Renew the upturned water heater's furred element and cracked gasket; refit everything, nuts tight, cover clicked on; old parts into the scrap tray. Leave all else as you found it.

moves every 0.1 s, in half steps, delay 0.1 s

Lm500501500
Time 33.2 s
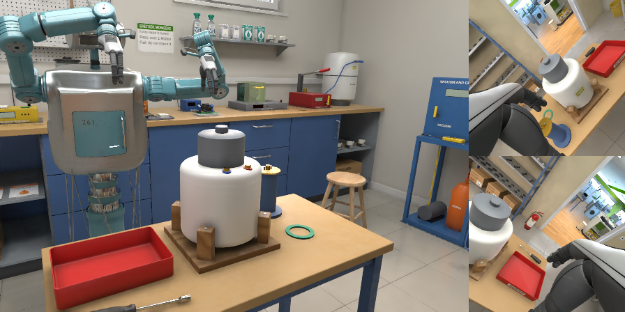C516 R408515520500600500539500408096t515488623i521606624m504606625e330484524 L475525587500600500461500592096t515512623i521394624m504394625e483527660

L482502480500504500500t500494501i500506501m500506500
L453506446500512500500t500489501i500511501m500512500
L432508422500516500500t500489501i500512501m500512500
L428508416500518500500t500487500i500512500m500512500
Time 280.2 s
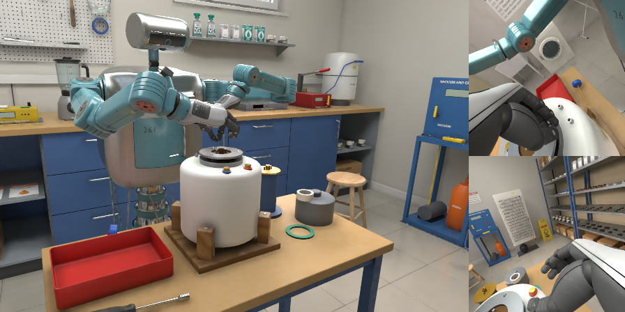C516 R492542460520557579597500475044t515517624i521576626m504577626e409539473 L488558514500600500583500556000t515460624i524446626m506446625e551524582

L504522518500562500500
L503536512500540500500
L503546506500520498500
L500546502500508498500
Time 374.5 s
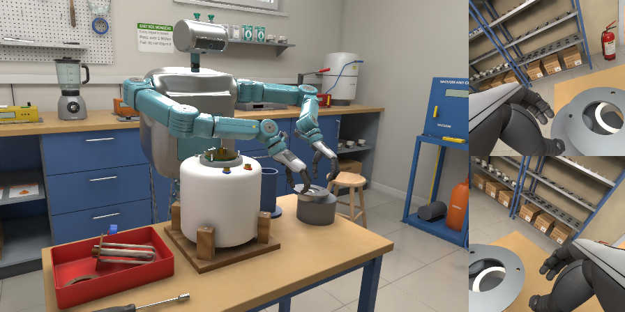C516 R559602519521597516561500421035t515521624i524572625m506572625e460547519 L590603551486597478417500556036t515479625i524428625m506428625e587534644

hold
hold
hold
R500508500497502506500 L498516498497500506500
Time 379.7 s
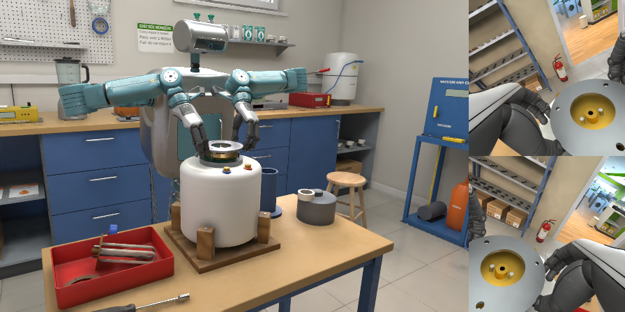C516 R478562486524597508533500405033t511524624i523574625m506571625e386530499 L508562502480597484437500578037t516480624i524428625m506428625e560514575

hold
Rt504499500
R505498506 L494498497i500501500
R505502506 L494502497t505497500
R505506506 L496504496500502500500
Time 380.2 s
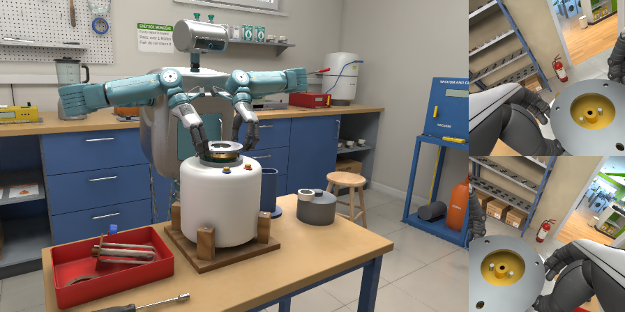C516 R477562486524597508533500405034t511524624i523574625m506571625e386530499 L508562502480597484438500578036t516479624i524428625m506428625e560514575

R507506505 L496506498i501501499
R507506505500500498500 L496506498e498500498
R505508506 L494508499e498498498
R505508506 L494508497
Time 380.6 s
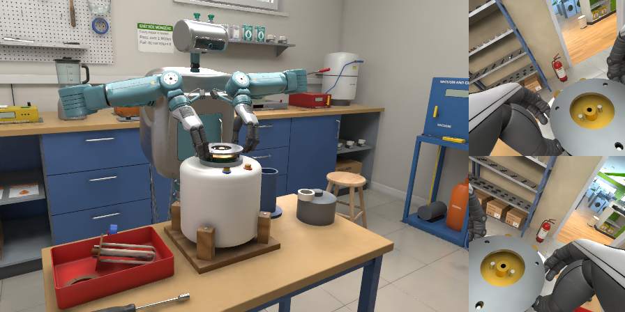C516 R478564486524597508532500405034t512523624i523574625m506571625e386531499 L508564502481597484438500579036t515478624i524428625m506428625e560515575

R505508506 L494508497i500501500
R505508506 L494506499
R505510506e498498500 L494508499
R505508506 L494506497
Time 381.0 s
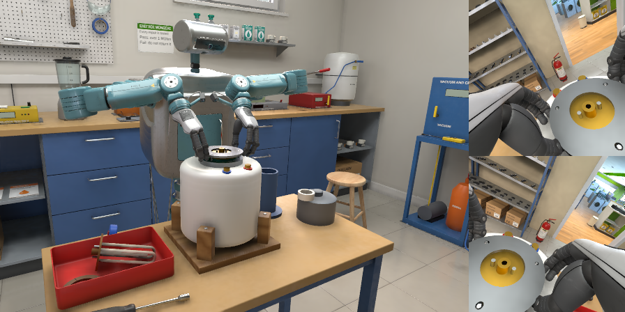C516 R478566486524597508532500405034t512523624i523574625m506571625e386532499 L508566502481597484438500579036t515478624i524427625m506428625e560516574

hold
R502506502 L498506498i501502500
R496506498 L504506502t506499501i501502501
R490506497 L511506505
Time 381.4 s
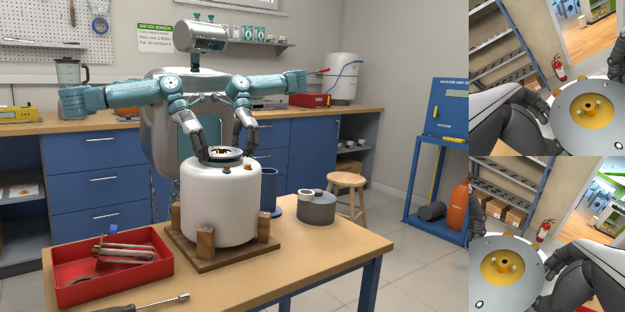C516 R478566486524597508532500405034t512524624i523574625m506571625e385531499 L508566502480597484438500579035t516478624i524427625m506428625e560516575

R485506493 L515504507
R483504492 L517504508t501499500i499500500
R483500490t500498500m500501500 L517504510t498500499
R485490493 L515492509t496501499
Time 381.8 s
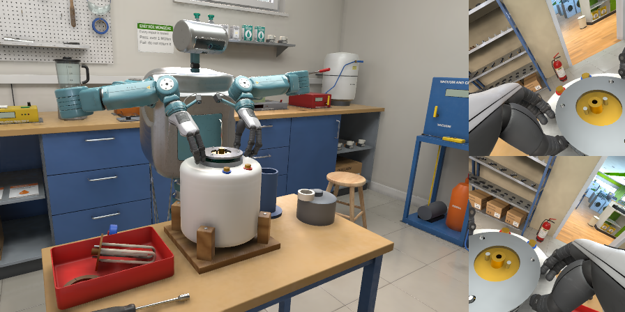C516 R475567485524597508533500405034t515523624i524572625m506571625e382532500 L510567504480597484438500579034t521477625i525429626m506428625e563516577

R491474495 L508474503t495501499
R498460498 L502460500t496501500i500499500
R500458500 L500458500
R500468500 L500468500e498480504
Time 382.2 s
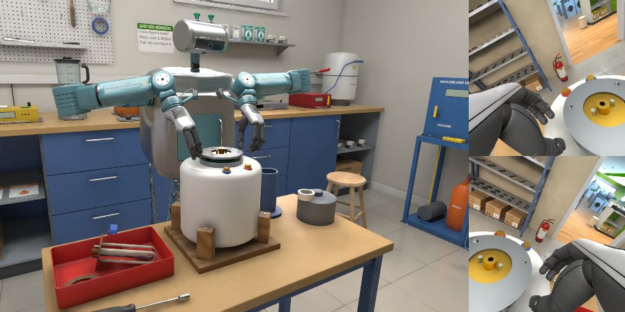C516 R473563484525597508533500405036t515521624i524572625m506572625e380530501 L512562505480597484438501579035t516478624i524428626m506428625e564514578

R500484500 L500484500e498482504
L500496500e500494502
hold
hold
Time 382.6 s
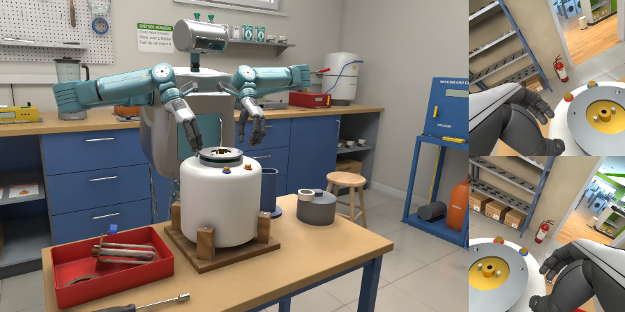C516 R473558484525597508533500405036t515521624i524572625m506572625e381528501 L512558505480597484438500579036t515479624i524428626m506428625e564511579

hold
hold
R539484504513480485500 L541486510493514515500
R577466507527460471500 L584474522489528531500
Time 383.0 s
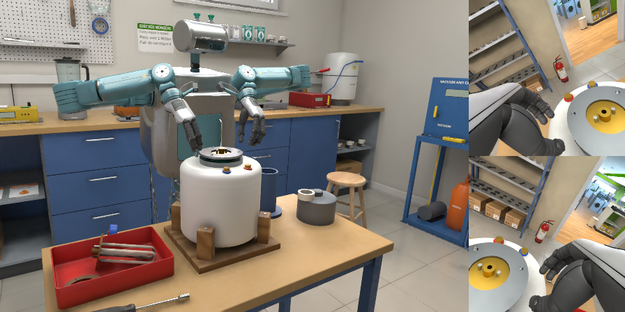C516 R474558484525596509534500406036t515521624i524572625m506572625e381528501 L513558505479596484439500580036t515479624i524428626m506428625e564512579

R597456509533454465500 L609468530487534537500
R597456509533454463500e549516487 L605466528487534537500e569540616
R595458507530454461500e563522486 L601466525487534537500
R597460507530454461500 L601466525485534536500
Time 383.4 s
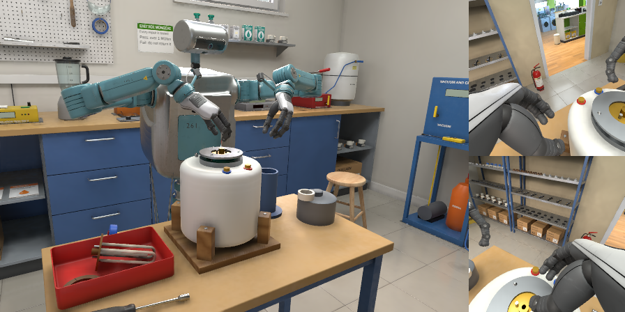C516 R494549486540582541564507424036t515521624i524572625m506572625e389531498 L533550510451586485461494592036t515479624i524428626m506428625e581520601

R599460509532454461500 L605468524485534536500
R593464507531456465500 L603468524485536536500
R557478505520472476500 L599468525486536538500
R520494502 L591470523487534533500
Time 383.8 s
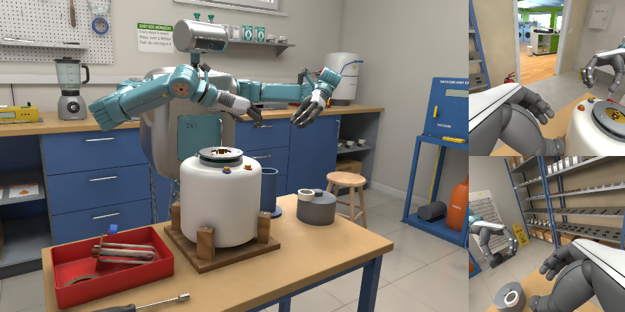C516 R514540489540559570586501449036t515521624i524572625m506572625e409538496 L554543515427568492486496599036t515479624i524428626m506428625e586529613

R500498500 L554480515490522521500
L516492504
hold
L500500500
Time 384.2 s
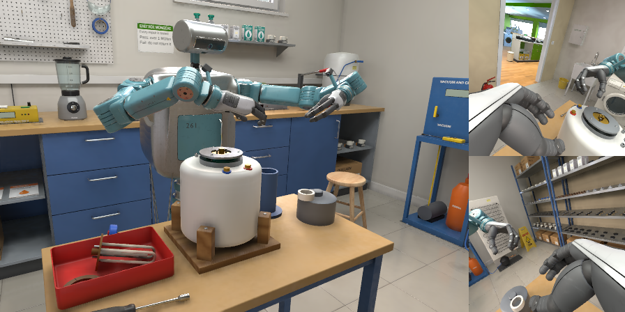C516 R514539489541557571587500451036t515521624i524572625m506572625e413539496 L564539518418558499499501600036t515479624i524428626m506428625e584533608

hold
hold
hold
R500502498
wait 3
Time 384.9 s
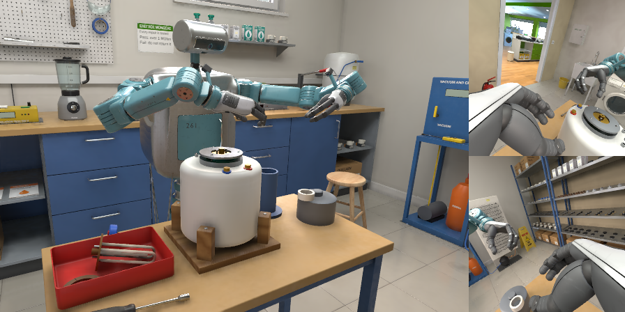C516 R514540489541557571587500450036t515521624i524572625m506572625e413539496 L564539518418558499499500600036t515479624i524428626m506428625e584533608

B501496500
B503486500
B506472501
R493500495500500500500 B509459501
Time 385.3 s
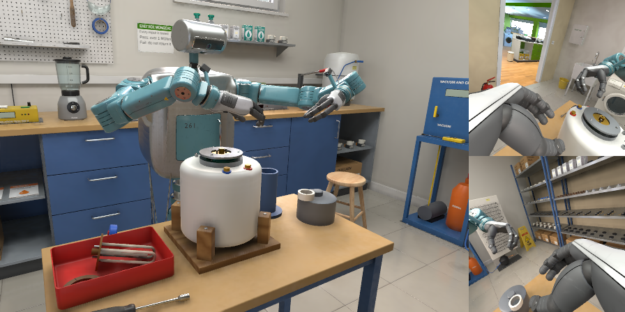C516 R512539487541557571587500450036t515521624i524572625m506572625e411539495 L561539515418558499499501600036t515479624i524428626m506428625e582533607

B511450501
B513445501
B513444501
B512448501
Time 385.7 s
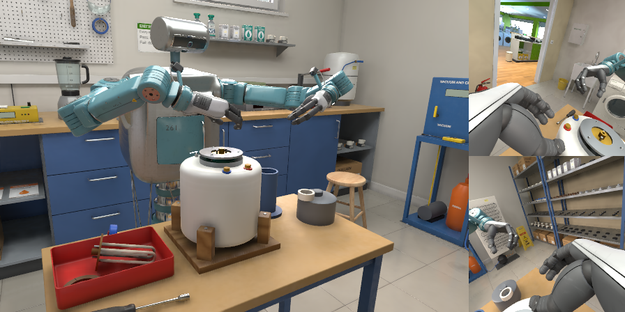C516 R495539470540557571587500451036t515521624i524572625m506572625e396539480 L544539500418558498498500600036t515479624i524428626m506428625e567533593

B510457501
B507468501
B504481501
R504500504
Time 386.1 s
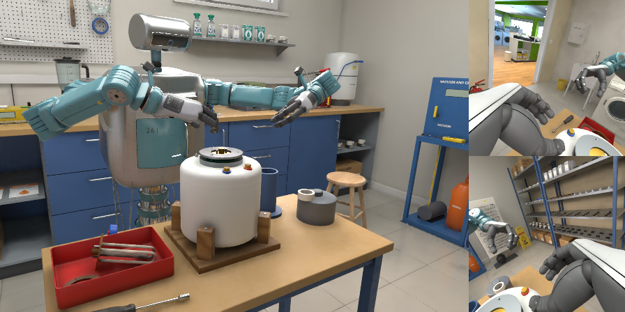C516 R482540458540557571587500451036t515521624i524572625m506572625e381539466 L531539487419558498498500600036t515479624i524428626m506428625e552533579

hold
hold
hold
hold
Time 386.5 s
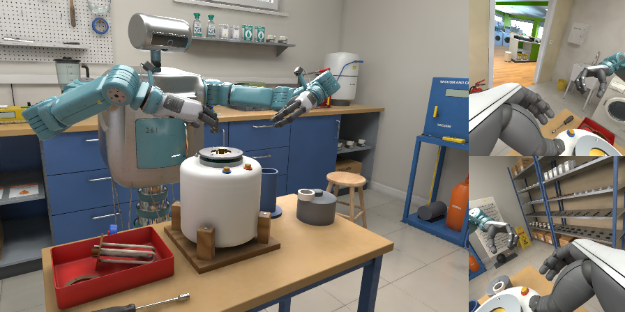C516 R482540458540557571587500451036t515521624i524572625m506572625e381539465 L531539487418558498498500600036t515479624i524428626m506428625e551533578

hold
hold
R522506502500484500500 L477506508497506490500t500495500i500506500m500504500
R545512506500468500500 L453512515494514478500i500507500m500505500
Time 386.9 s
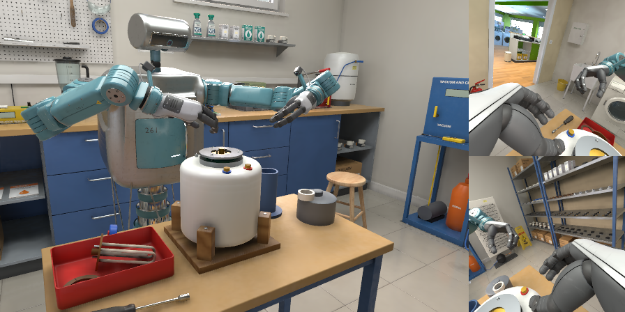C516 R482540458539558572588500452036t515521624i524572625m506572625e381539465 L531539487419558498498501600036t515478624i524428626m506428625e551533578

R557512511500462500500 L445516517494516474500t500495500i500507499
R547510512500468500500 L438518520491518471500t500496500i500505499m500505500
R525506508500482500500 L416522526488524461500t500496500m500504500
L399528532488530455500t500498500m500501500
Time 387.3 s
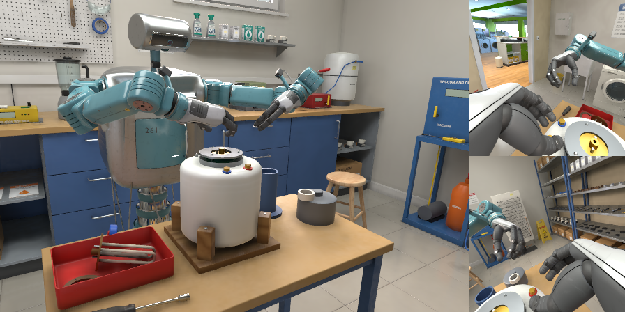C516 R492542460521557579597500475036t515521624i524572625m506572625e402535469 L518544492433574504512506599023t516473624i524436625m506434625e552533581

L393530532487530453500i500500501m500501500e500482500
L393530534487530451500t500499499i500499500e499478492
L393530536485532451500t500495499i500502500m500503499e496476480
L393532536485532453500t500499500i500501500m500501500
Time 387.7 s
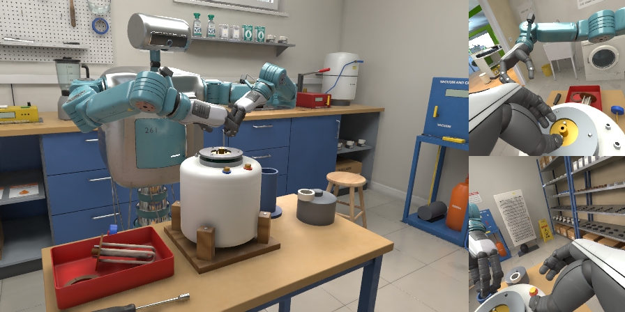C516 R492542460520557579597500475036t515521624i524572625m506572625e404534470 L497551499464593506536507593020t516471624i524436625m506436625e552530582

L393532534487530453500t500496499i500503499m500502499
L405538533490526459500t499501501i500499500m500500501
L436548522491518473500i500499500
L467546511495510486500
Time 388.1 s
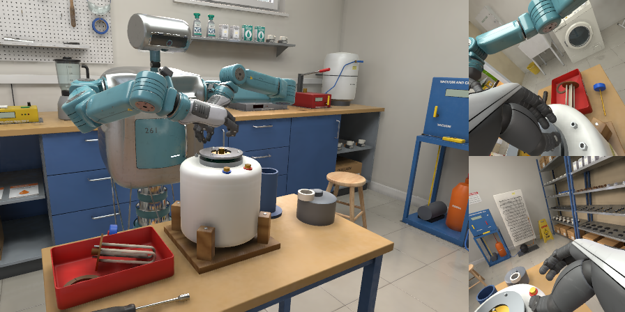C516 R492542460520557579597500475036t515521624i524572625m506572625e404534470 L478559507496600501555501583016t515468624i524438625m506437625e549525573

L488528505t500501500
hold
hold
L500500500
hold
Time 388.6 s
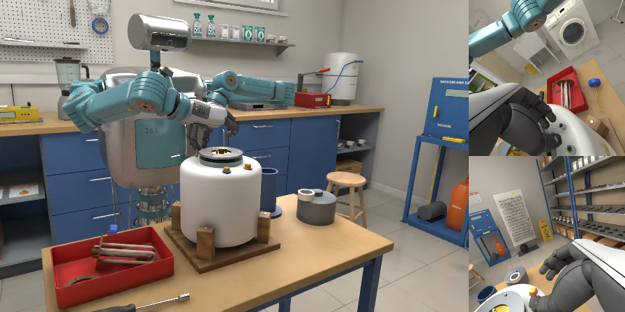C516 R492542460520557579597500475036t515521624i524572625m506572625e404534469 L476564508500600500558501582018t515470624i524437625m506437626e548527570

hold
R500500502
L502502500
hold
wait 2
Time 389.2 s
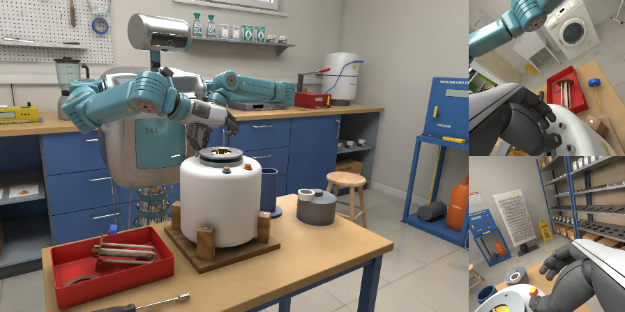C516 R492542460520557579597500475036t515521624i524572625m506572625e404534469 L476564508499600500558501582018t515470624i524437625m506437626e548527570

L492508501
L486516501
L486520501
L492520501
L496518500
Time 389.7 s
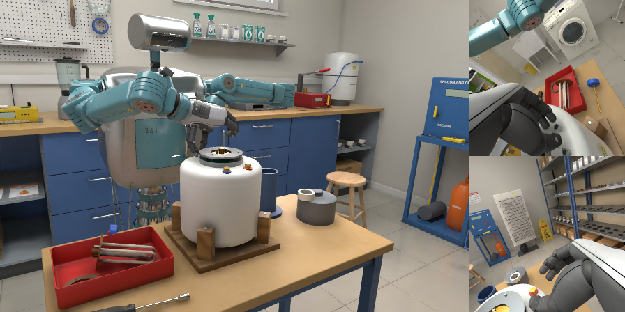C516 R492542460520557579597500475036t515521624i524572625m506572625e404534469 L474567508499600500558500582018t515470624i524437625m506437626e547528569

L498516500
L500510500
hold
Lt500497500i500502500m500503500
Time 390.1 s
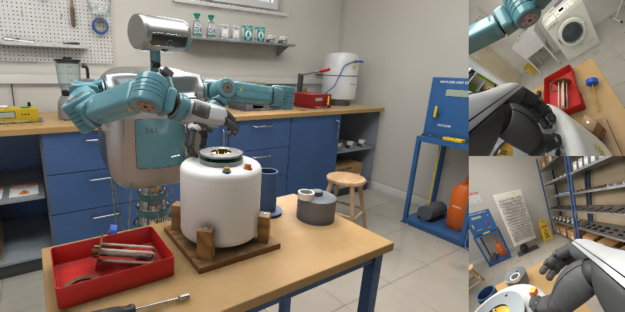C516 R492542460520557579597500475036t515521624i524572625m506572625e404534469 L473570508499600500558501582018t515470624i524437625m506437626e547530569

Lt500495500i500504500m500506500
Li500505500
Lt500495500i500505500m500506500
Lt500495500i500505500m500506500
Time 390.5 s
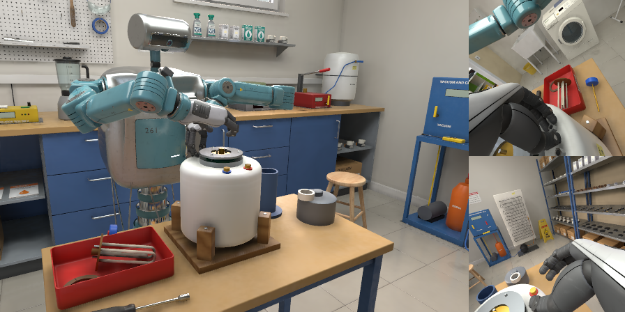C516 R492542460520557579597500475036t515521624i524572625m506572625e404534469 L473570508499600500558501582010t515467625i524441625m506442626e547530569

Lt500495500i500505500m500506500
Lt500494500i500505500
Lt500498499i500505500m500503499
Lt500495498i499502499
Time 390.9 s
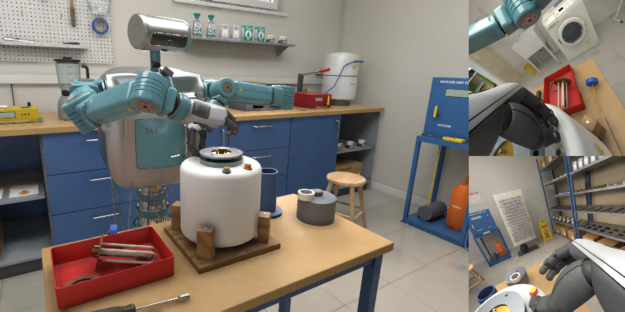C516 R492542460520557579597500475036t515521624i524572625m506572625e404534469 L473569508499600500558500582003t515464625i524445626m506448626e547530569

Lt501491496i499502498m500504497
Lt501488496i499502498
Lm500504498
Lt500491497i499505498
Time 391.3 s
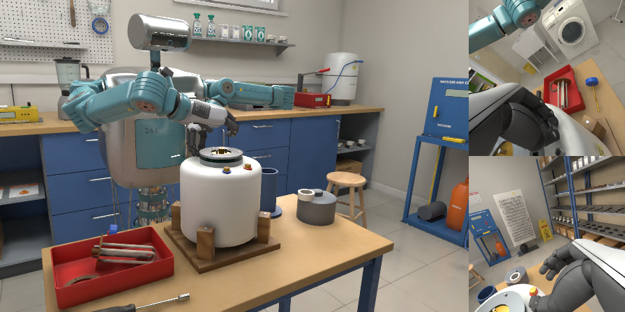C516 R492542460520557579597500475036t515521624i524572625m506572625e404534469 L473570508499600500558500582001t515462624i524445625m506448625e547530569

Lt500492498
hold
hold
L500486500
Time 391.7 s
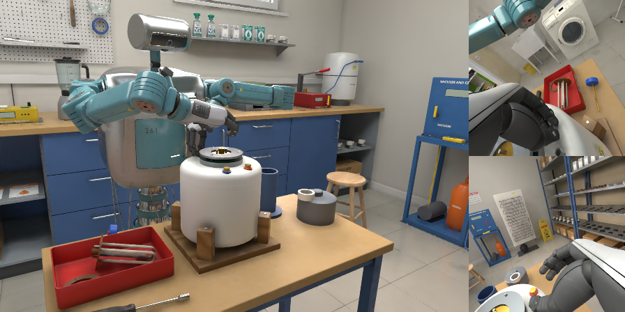C516 R492542460520557579597500475036t515521624i524572625m506572625e404534469 L473570508499600500558501582000t515462624i524446625m507448625e547530569

L500468500e498474498
L500446500500500498500
R500500502 L508436497
L545456484500496500500
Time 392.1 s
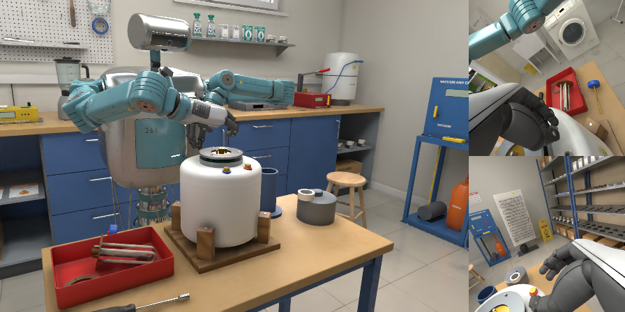C516 R492542460520557579597500475036t515521624i524572625m506572625e404534469 L473562508500600500558500582000t515462624i524446625m507448625e547526568

L583486468500492500500
L603502462500492500500
L605504460500492500500
L601504460500490500500
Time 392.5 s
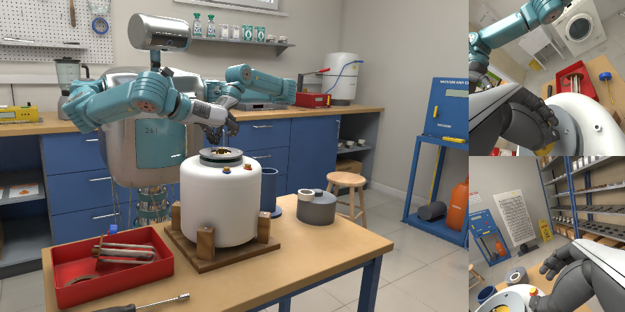C516 R492542460520557579597500475036t515521624i524572625m506572625e404534469 L490558501500600500554500584000t515462624i524446625m507448625e549525574

L591506465500492500500e506504516
L560510478500494500500
L529514489
L508514495
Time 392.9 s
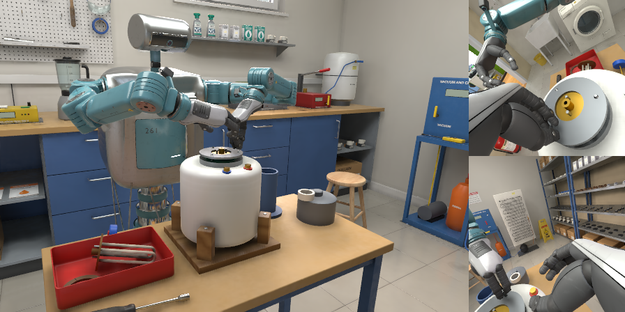C516 R492542460520557579597500475036t515521624i524572625m506572625e404534469 L506560495499600500549500587000t515462624i524446625m507448625e551527577

L500510498
L500506500
L500506500500506498500
L500506500500538498500
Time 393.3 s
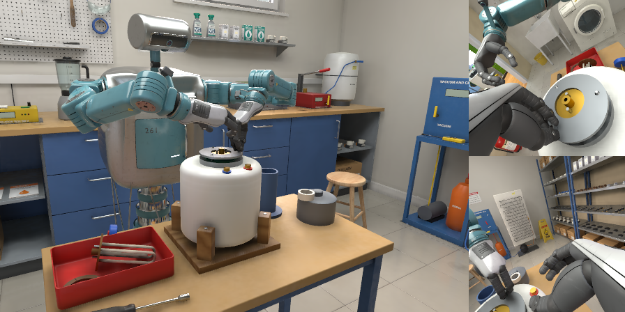C516 R492542460520557579597500475036t515521624i524572625m506572625e404534469 L506561494500600500549501587000t515462624i524445625m507449625e551528578

L502506500502574500500
L502506498502592500500
L500504498500598500500
L500504498500598500500
